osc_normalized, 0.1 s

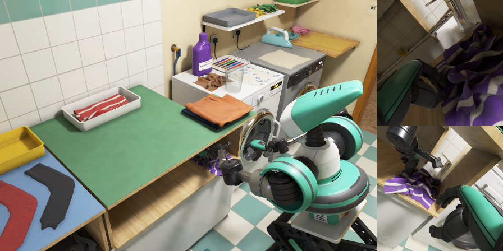R 512 -198 672, 34 4 -94, 94 0 34, 48, tips 15 15 124, 24 79 125, 6 78 125, -10 41 66, -22 39 60. L 739 -45 587, 22 -1 -98, -98 0 -22, 8, tips 15 -36 124, 23 -58 125, 6 -58 125, -10 -40 66, -21 -39 60. Base. Camera -225 1017 1791, 59 -58 -55, -70 -71 0

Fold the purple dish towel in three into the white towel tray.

[0.000, 0.000, 0.000, 0.000, 0.000, 0.000, 0.00, 0.000, 0.000, 0.000, 0.000, 0.000, 0.000, 0.000, 0.000, 0.000, 0.000, 0.000, 0.000, 0.000, 0.000, 0.000, 0.003, -0.007, -0.011, 0.000, 0.000, -0.007, 0.83, 0.000, 0.000, 0.000, 0.000, 0.000, 0.000, 0.000, 0.000, 0.000, 0.000, 0.000, 0.000, 0.000, 0.000, 0.000, 0.000, 0.000, 0.000]
